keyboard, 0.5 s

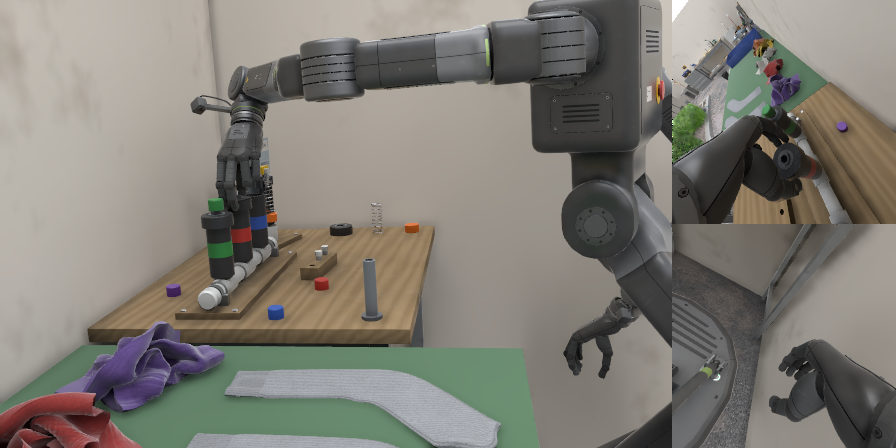R 534 703 1580, 0 100 0, -86 0 51, 40, tips 15 20 124, 21 74 126, 4 75 125, -12 75 122, -28 77 109. L -196 217 1332, 0 100 1, 17 -1 99, 58, tips 15 -10 125, 24 -83 126, 7 -83 126, -10 -40 66, -21 -39 60. Base. Camera 1180, -1 20 98, 100 6 0

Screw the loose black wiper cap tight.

L> a1 e19 x11 thumb 0 -3 0 index 0 6 0 middle 0 5 0
